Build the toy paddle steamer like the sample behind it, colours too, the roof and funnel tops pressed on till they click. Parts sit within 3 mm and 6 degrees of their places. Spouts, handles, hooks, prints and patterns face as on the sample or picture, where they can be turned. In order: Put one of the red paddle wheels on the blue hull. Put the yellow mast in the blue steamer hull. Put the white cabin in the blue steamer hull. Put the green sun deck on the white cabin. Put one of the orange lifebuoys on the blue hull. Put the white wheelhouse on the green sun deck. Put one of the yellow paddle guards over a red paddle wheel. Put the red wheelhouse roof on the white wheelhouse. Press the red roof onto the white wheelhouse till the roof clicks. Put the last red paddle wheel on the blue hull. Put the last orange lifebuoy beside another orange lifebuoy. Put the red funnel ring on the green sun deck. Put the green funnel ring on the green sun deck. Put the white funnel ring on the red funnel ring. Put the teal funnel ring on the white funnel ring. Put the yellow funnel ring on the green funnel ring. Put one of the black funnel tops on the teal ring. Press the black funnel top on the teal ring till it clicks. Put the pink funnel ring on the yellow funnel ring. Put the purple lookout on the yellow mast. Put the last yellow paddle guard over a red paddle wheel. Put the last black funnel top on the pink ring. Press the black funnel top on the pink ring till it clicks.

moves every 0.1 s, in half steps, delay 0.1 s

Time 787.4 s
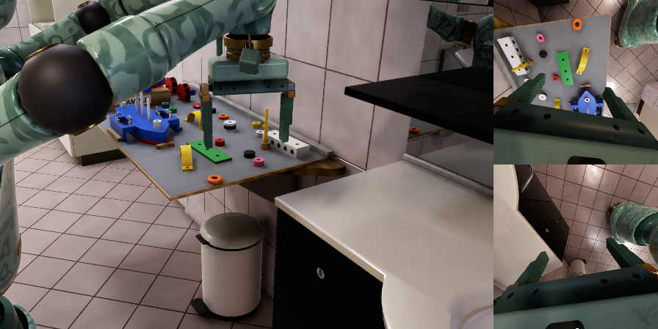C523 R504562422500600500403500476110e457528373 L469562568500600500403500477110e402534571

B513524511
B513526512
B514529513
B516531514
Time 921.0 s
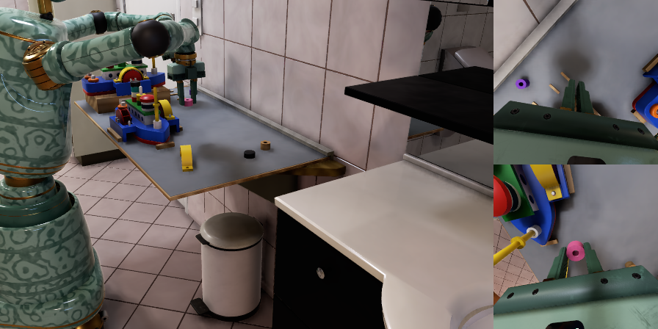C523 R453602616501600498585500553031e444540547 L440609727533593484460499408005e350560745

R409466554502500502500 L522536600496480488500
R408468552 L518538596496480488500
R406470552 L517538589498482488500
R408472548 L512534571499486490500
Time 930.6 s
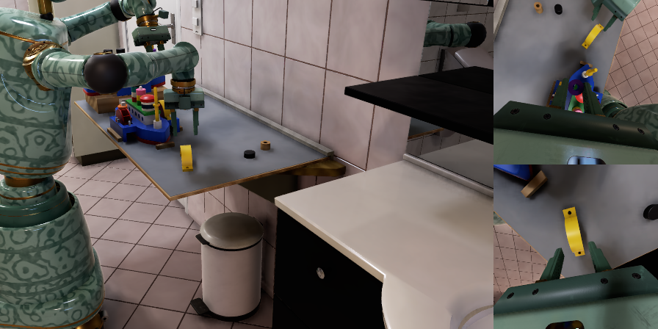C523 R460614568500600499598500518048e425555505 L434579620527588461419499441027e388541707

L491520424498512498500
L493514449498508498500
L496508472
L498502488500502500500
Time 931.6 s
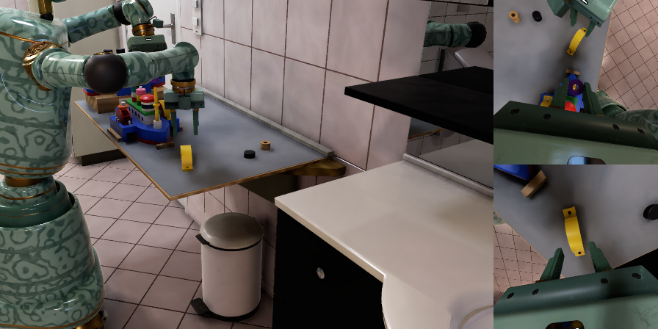C523 R460614568500600499598500518048e425555505 L433582608525588459416499446027e393542698

R498530498 L500518502
R498538498 L500520502
R500536500 L498518500
R500528500500500500500 L498516500
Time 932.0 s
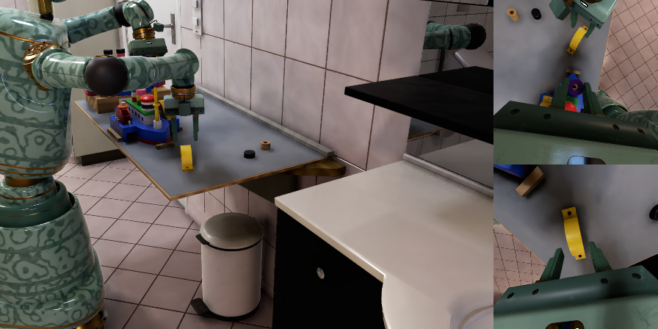C523 R460621568500600499598501518048e426557505 L433586608525588459416499446027e393544698

R498522500 L498518500
R498512500 L498524500
L498534500
L500542500
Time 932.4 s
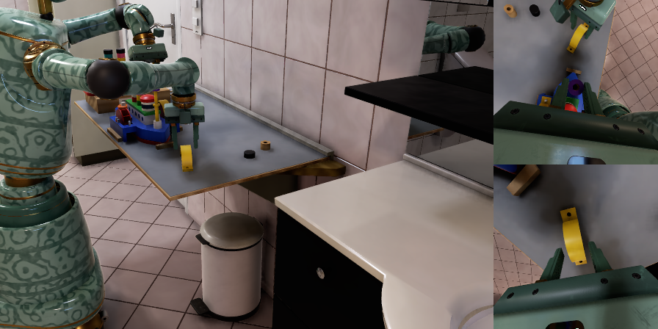C523 R460625568499600499598501518048e426558506 L433591608525588459416499446027e394547699

L498544500
L498538500
L498526500
L500512500
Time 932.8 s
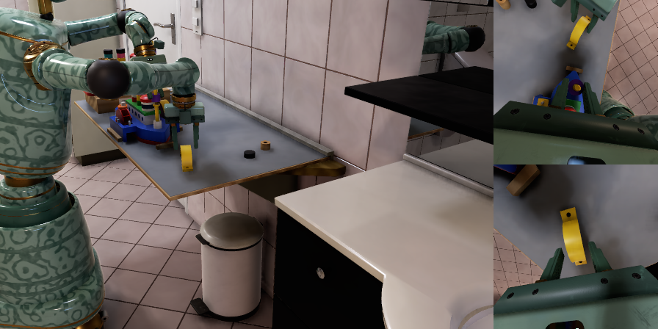C523 R460625568499600499598501518048e426558506 L433599608525588459416499446027e395552699

hold
hold
R498500500500500500477 L498500500500500500526
hold
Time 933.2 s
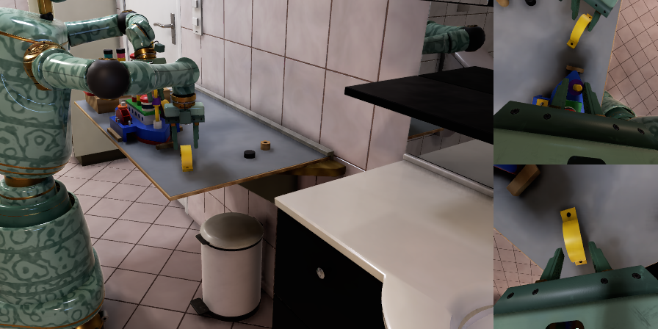C523 R460625568500600499598501518048e426558506 L433600608525588459416499446027e395552699

hold
R500498498
L500494500
L500476500
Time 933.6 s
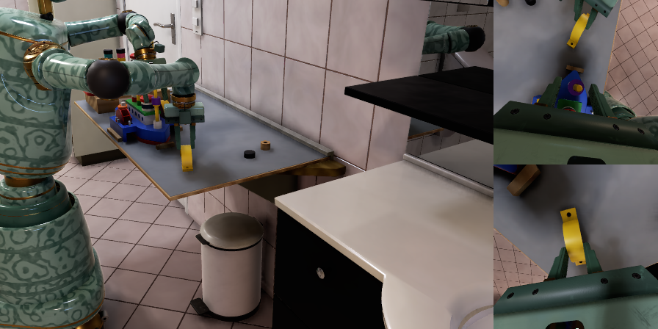C523 R460625568499600499598501518029e426558506 L433600608525588459416499446053e395552699

R498496502 L497456505
R493478505 L490442530
R483454508500498500500e498480500 L480440557
R468430517498496500500 L471454583
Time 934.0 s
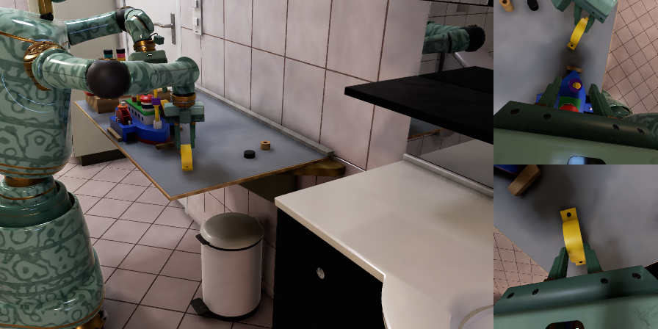C523 R459622569499600499598501518029e426556505 L432591612525588459416499446053e391546704

R453414525498492500500 L467470596
R444408532500492500500 L464478602
R442408535500492500500 L464480604
R441408537500490500500 L464480604
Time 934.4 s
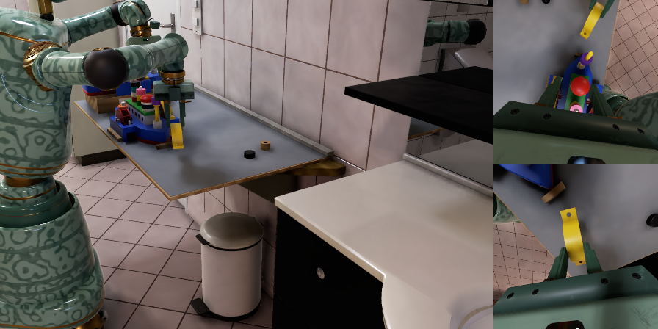C523 R449604574500600499597500523029e426550507 L425584632526587459416499446053e379545723

R441406539498490502500 L464480604
R443406540498492502500 L464480604
R443412542500492502500e510442539 L464482604
R435438552500488500500e512444545 L464482604
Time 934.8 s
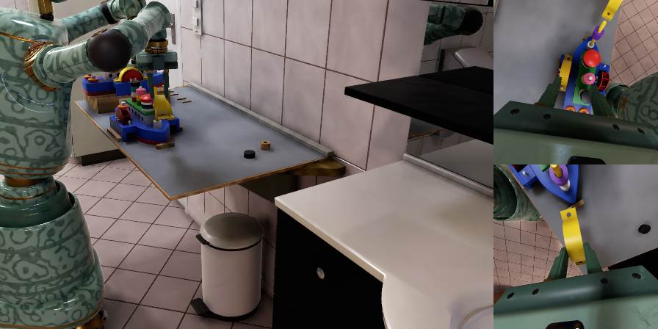C523 R438585582500600498596500529029e428539513 L418580654526587459416499446053e362547737

R428468563500486500500 L466480604
R425508571500486502500 L466480604
R428538573502488502500 L466480604
R430554575502486502500 L466480604
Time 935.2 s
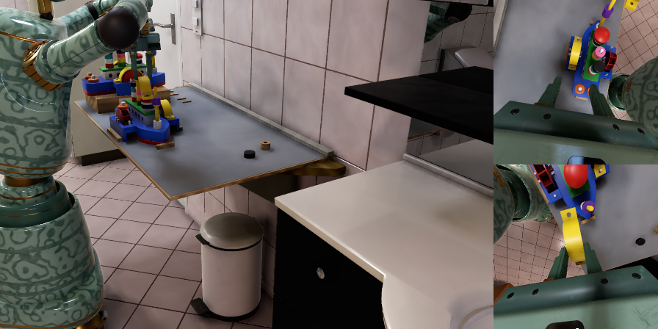C523 R423581595501600498593500538029e434532528 L411576676526587458416499446053e343549746

R432554578502486502500 L464480604
R435554582502486502500 L464480604
R437552584502486502500 L467480606
R445550579503488504500 L466482604
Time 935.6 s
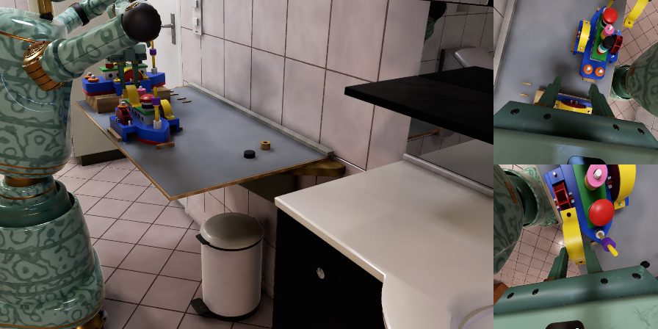C523 R410593612501600498588500547029e442533552 L404572698526587458415499447053e327551749

R454548573502490502500e509514608 L466482604
R467542551502492502500e505514576 L469482595
R480532531 L472482585
R492520511 L479488564
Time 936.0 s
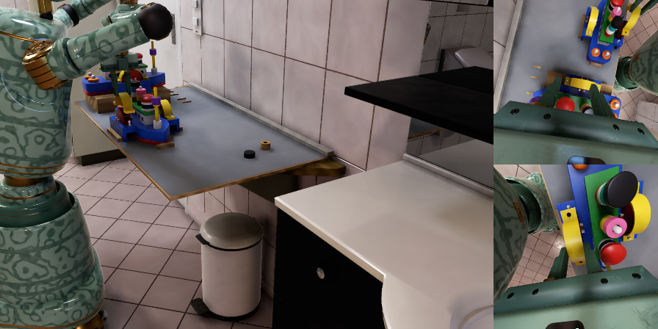C523 R402602624501600498585500553029e443536568 L397568718526587458415499447053e318552749

L486492542
R498500500 L493496521
L497498508
hold
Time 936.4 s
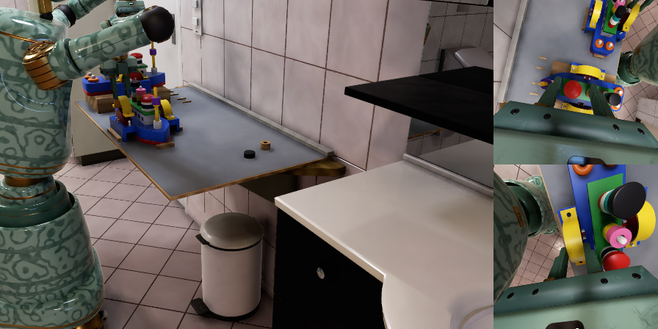C523 R401604625500600499585500553029e444536569 L395566726526587458415499447053e317553749

hold
R500510500
R500518498
R500520498
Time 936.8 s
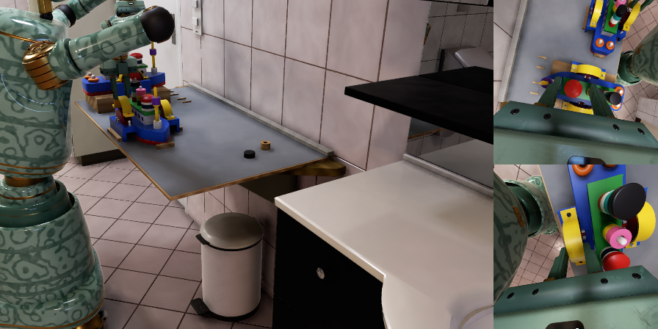C523 R401605625500600499585500553029e444537570 L395566726525587458415499447053e317553749

R500518500
R498518500
R498518500
R500518498
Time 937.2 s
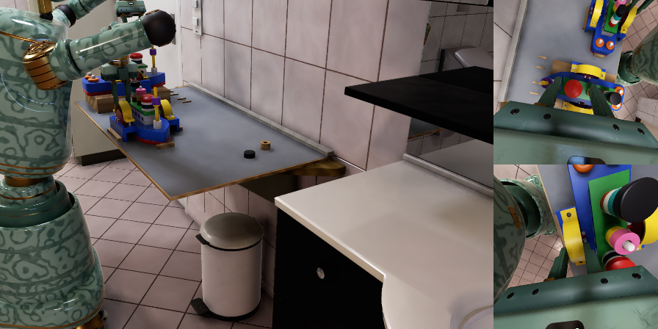C523 R401609625500600499585500553029e445540571 L395566726525587458415499447053e317553749

R500518498
hold
hold
hold
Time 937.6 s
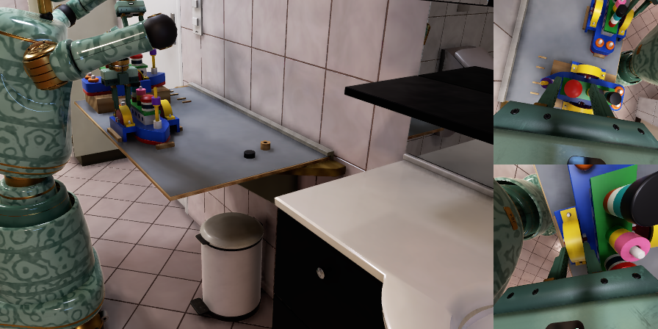C523 R401612625500600499585500553029e445541571 L395566726525587458415499447053e317553749

R500500498500500500524
hold
hold
hold
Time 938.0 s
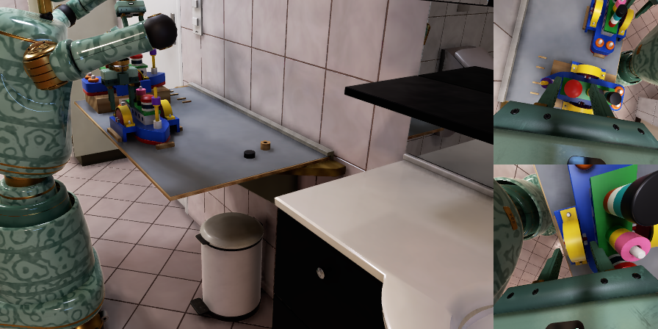C523 R401612625500600499585500553053e445541571 L395566726525587458415499447053e317553749

R498488500
R500466500
R513442494
R532426485
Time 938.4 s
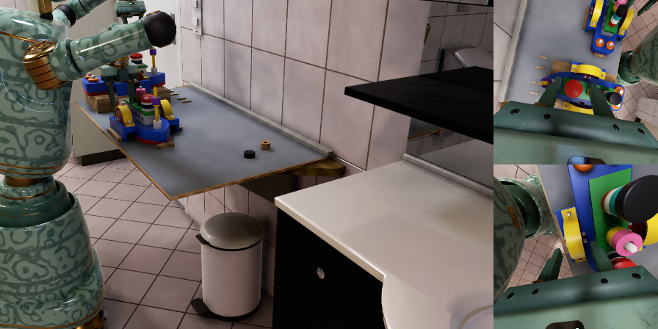C523 R402606625500600499585500553053e444538568 L395566726525587458415499447053e317553749

R557426474
R580440464
R593454460
R597460458498500498500
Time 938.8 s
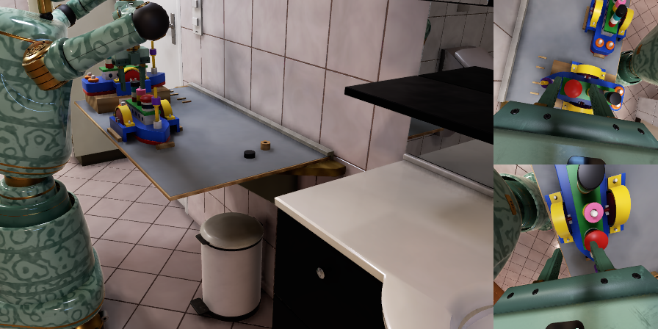C523 R418593618500600499585501553053e442532551 L395566726525587458415499447053e317553749

R597464458
R597468458
R599484458
R601510457
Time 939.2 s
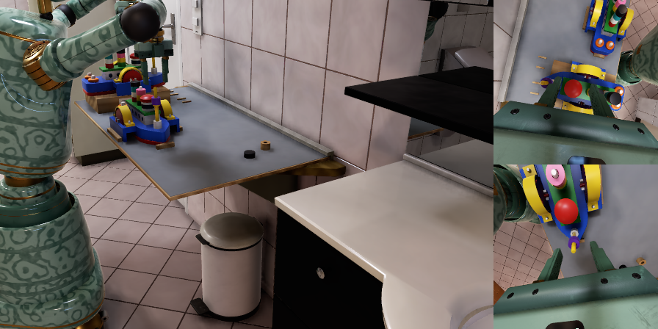C523 R438586610500600499585501553053e439532538 L395566726526587458415499447053e317553749

R599534458500498498500
R595546458
R593552460
R593554460
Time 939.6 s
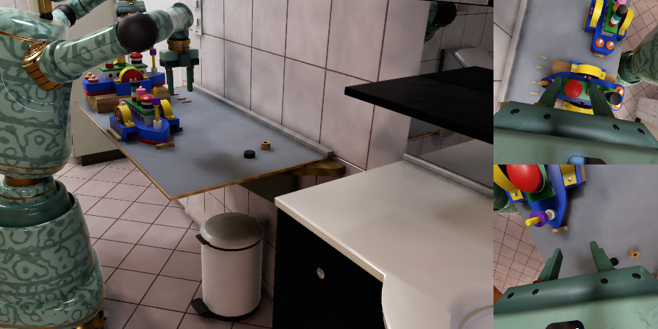C523 R460596600499600500585501553053e439538532 L395566726526587458415499447053e317553749

R593556460
R593556460
R591556461
R591556461
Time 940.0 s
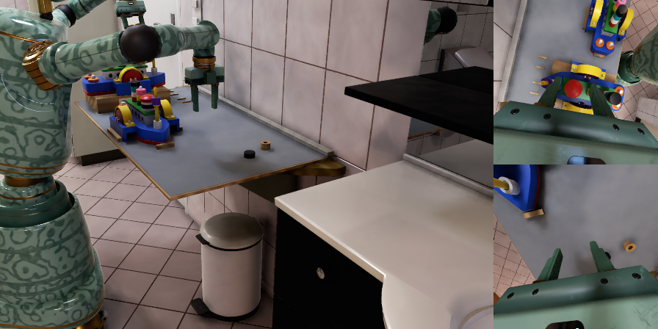C523 R477606593499600500585501553053e441544531 L395566726526587458415499447053e317553749

R591558461
R592558463
R588554463
R582550466
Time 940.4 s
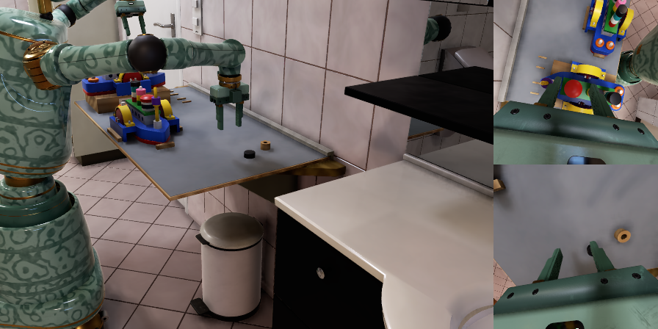C523 R496617585499600499585501553053e444551536 L395566726525587458415499447053e317553749

R567542472
R548532479
R529520488
R512508496
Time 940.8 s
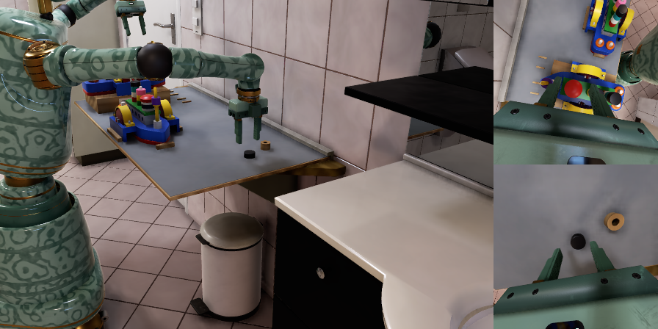C523 R507624580500600499584500554053e447556542 L395566726525587458415499447053e317553749

hold
hold
hold
R500516500
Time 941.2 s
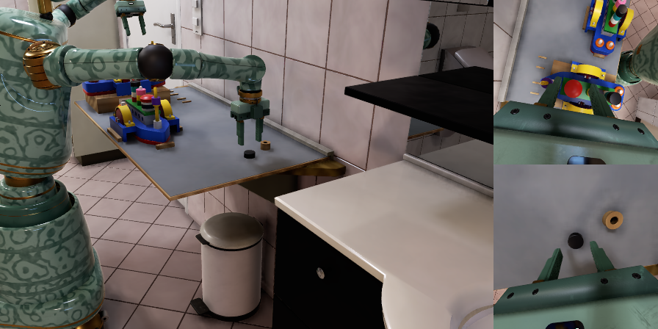C523 R507624580501600499584500554053e447556542 L395566726525587458415499447053e317553749

R498532500
R498540500500498502500
R498536500
R500530500500500500500
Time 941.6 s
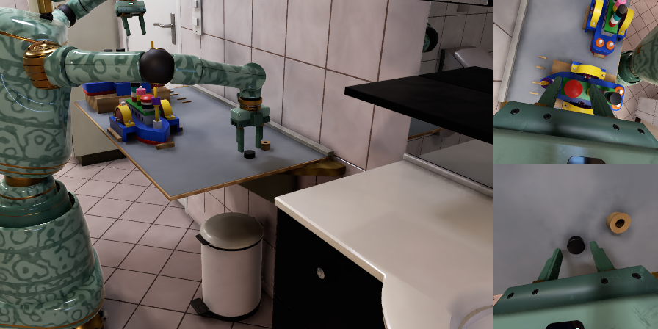C523 R507632580499600499584501554053e447560544 L395566726525587458415499447053e317553749

R500522500
hold
R498502500
hold
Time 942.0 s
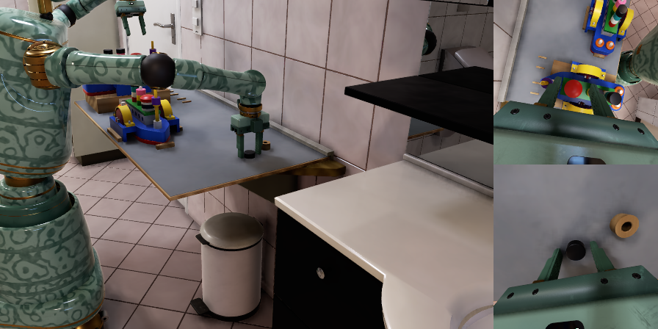C523 R507635580500600499584501554053e447562544 L395566726525587458415499447053e317553749

hold
R500500500500500500478
hold
hold
R500498498
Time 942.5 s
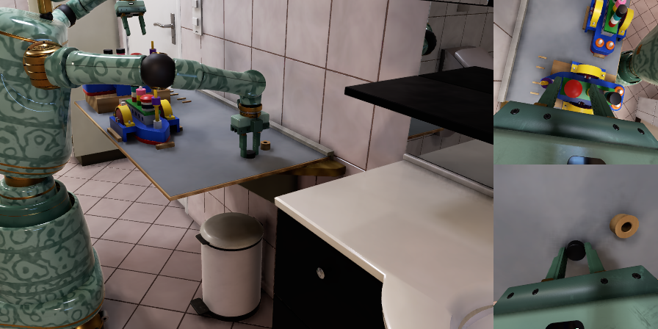C523 R507635580500600499584501554034e447562544 L395566726525587458415499447053e317553749

R498496500
R493480505
R482464515
R461456536
R441454555
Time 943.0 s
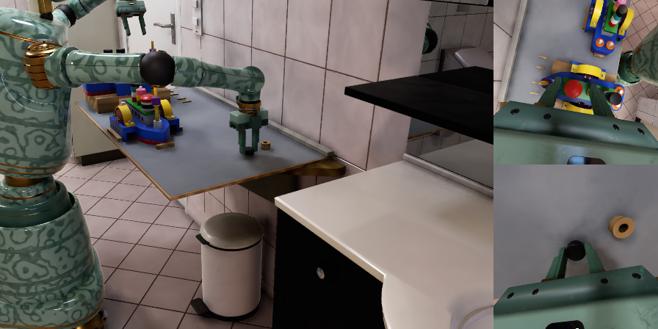C523 R505630582500600499584501554034e447558542 L395566726525587458415499447053e317553749

R430456563
R424458563e493462497
R422458562
R418458562
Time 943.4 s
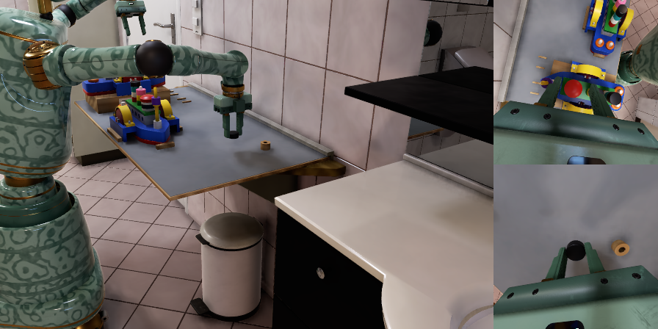C523 R490621595500600499584500554034e446551541 L395566726525587458415499447053e317553749

R418458560
R417458558
R417458558
R415460557
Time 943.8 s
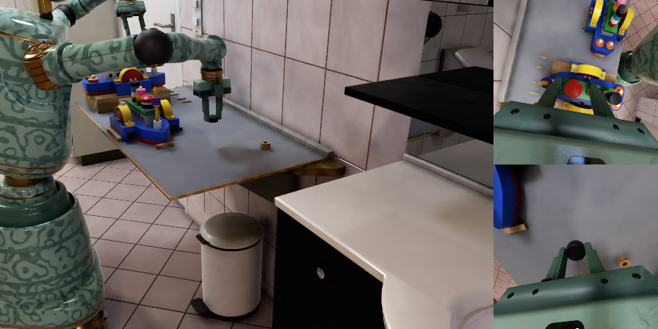C523 R473613608500600499584500554034e445545544 L395566726525587458415499447053e317553749

R413460553
R412458551500502500500
R412458549
R410460547
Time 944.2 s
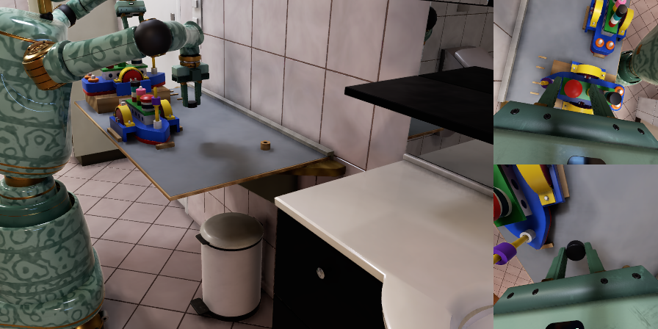C523 R456604619501600499585500553034e445540550 L395566726525587458415499447053e317553749

R407462544
R407464542
R405466542
R407468540
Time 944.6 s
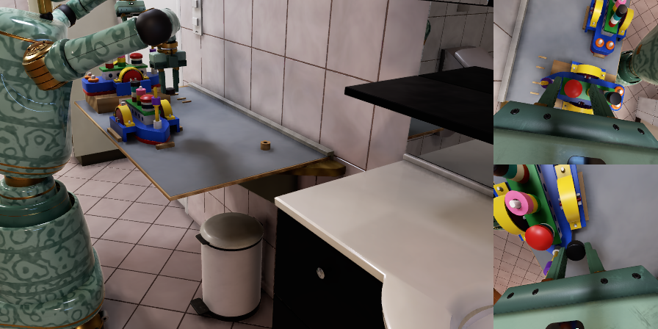C523 R436597629501600498585500553034e444535560 L395566726525587458415499447053e317553749

R410474535
R421482529
R438490521
R460494514
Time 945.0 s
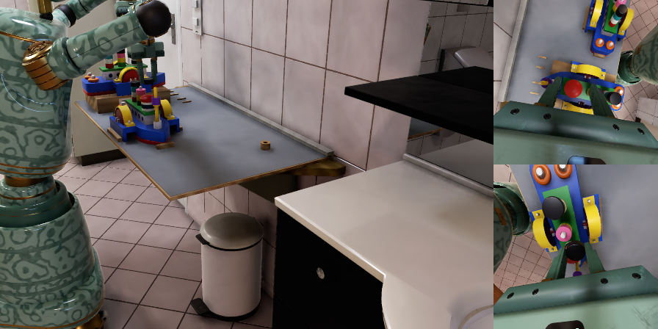C523 R419592636501600498585500553034e442532570 L395566726525587458415499447053e317553749

R481496507
R492498501
hold
hold
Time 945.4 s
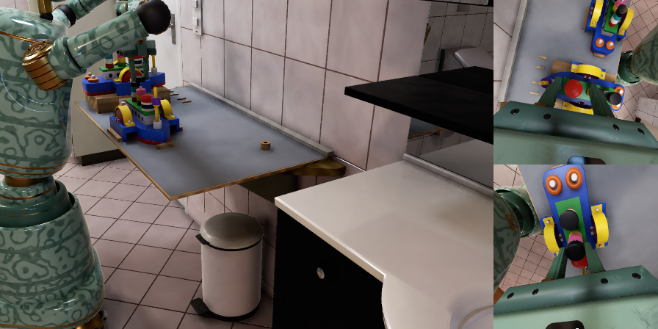C523 R415591637501600499585500553034e441531571 L395566726525587458415499447053e317553749

hold
hold
R502500498
hold
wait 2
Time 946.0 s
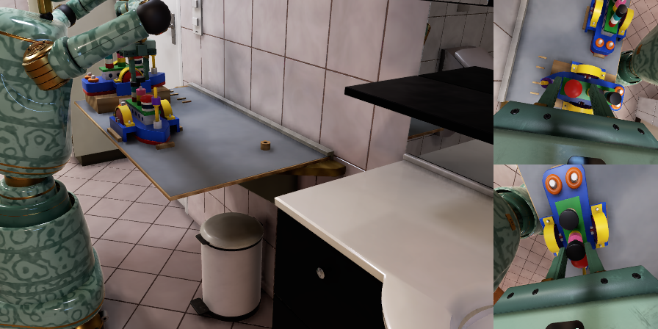C523 R415591637500600499585500553034e441532571 L395566726525587458415499447053e317553749

R498510500
R498520500
R500524500
R500520500
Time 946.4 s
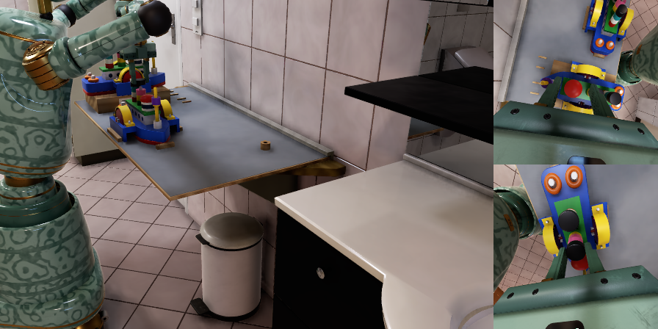C523 R415595637501600498585500553034e442533572 L395566726525587458415499447053e317553749

R498516498
R498514498
R500510500
R500504500
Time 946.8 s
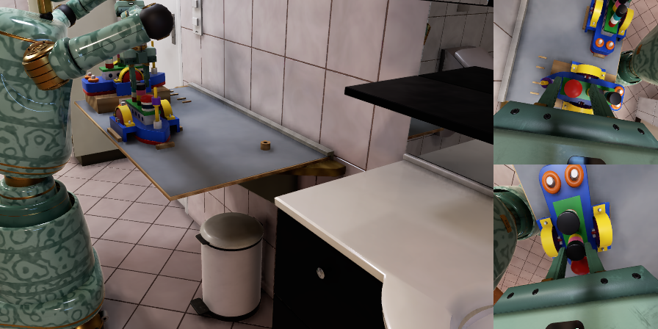C523 R415598637501600499585500553034e443535572 L395566726525587458415499447053e317553749

hold
hold
R500502500500500500508
hold
hold
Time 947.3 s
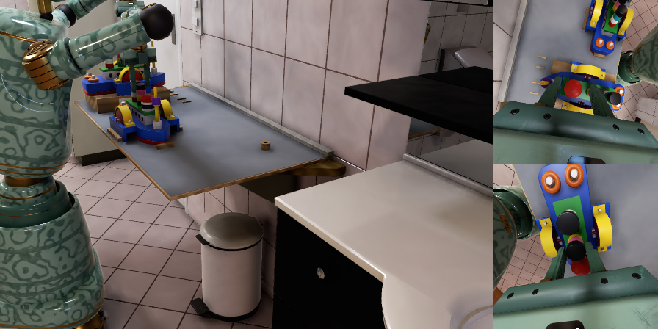C523 R415598637500600498585500553042e443535572 L395566726525587458415499447053e317553749

hold
R500488498
R500470498
R500466498
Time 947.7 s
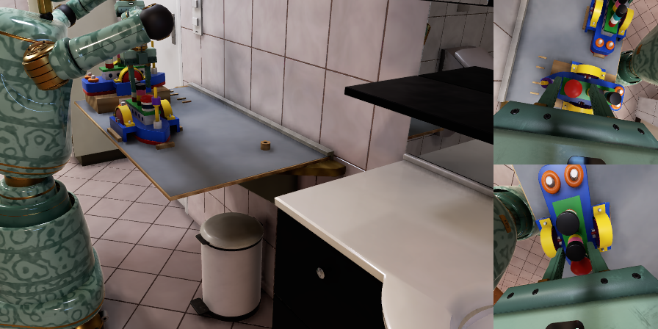C523 R415597637501600499585500553042e442534572 L395566726525587458415499447053e317553749

R498480498
hold
hold
R500500500500500500466
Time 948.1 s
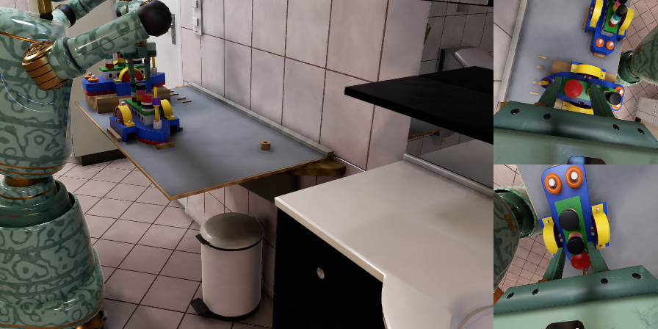C523 R415593637500600499585500553042e442533571 L395566726525587458415499447053e317553749

hold
hold
hold
hold
R498504498
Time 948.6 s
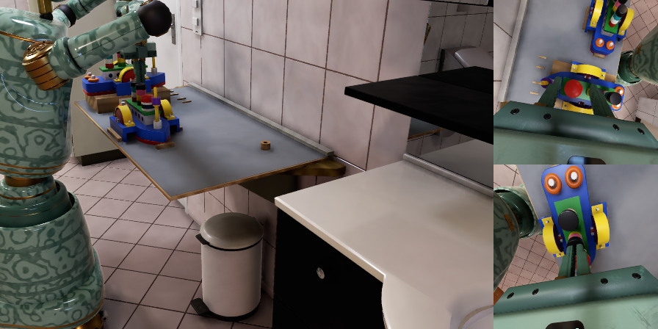C523 R415593637500600499585500553006e442533571 L395566726525587458415499447053e317553749

R500510498
R500510500
R500508500
hold
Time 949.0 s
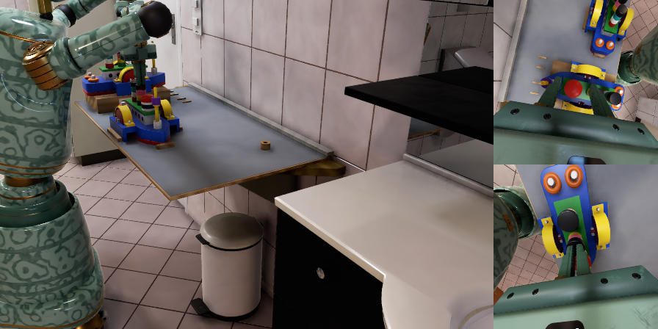C523 R415595637501600499585500553006e442533571 L395566726526587458415499447053e317553749

hold
hold
R500512500
R500518500
R500522500
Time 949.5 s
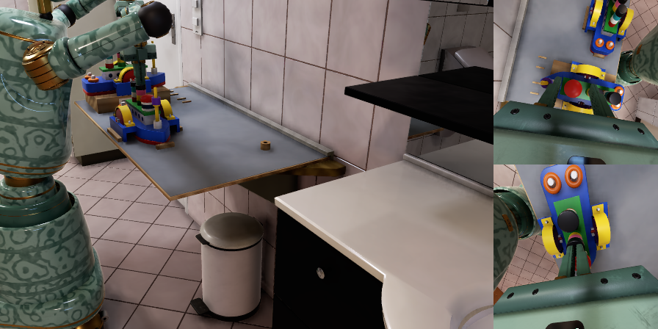C523 R415595637501600499585500553006e442534571 L394566726526587458415499447053e317552749

R500526500500500502500
R500528500
R500530500
hold
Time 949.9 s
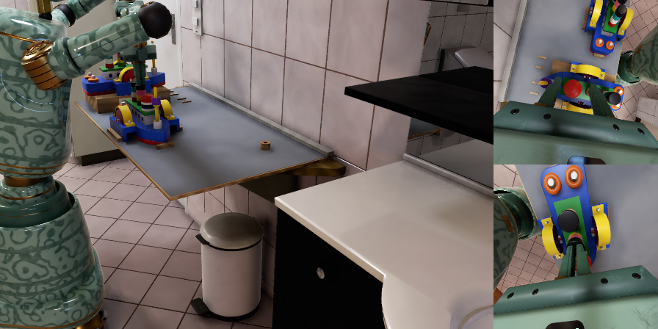C523 R415595637500600500585500553006e443534571 L394566726526587458415499447053e317553749

hold
R500522500
R500514500
R500508500
R500504500500500500500
hold
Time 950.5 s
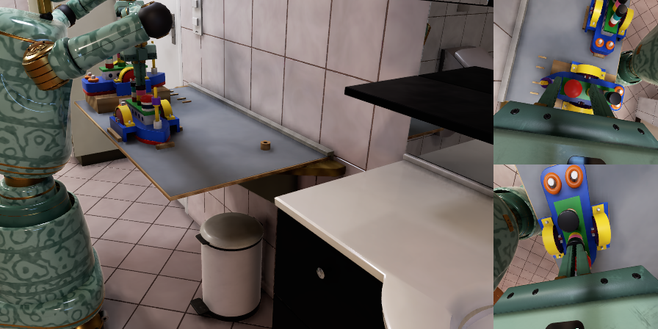C523 R415595637500600499585501553006e442534571 L395566726525587458415499447053e317553749

hold
R503484493
R509464480
R518450455
R529448431
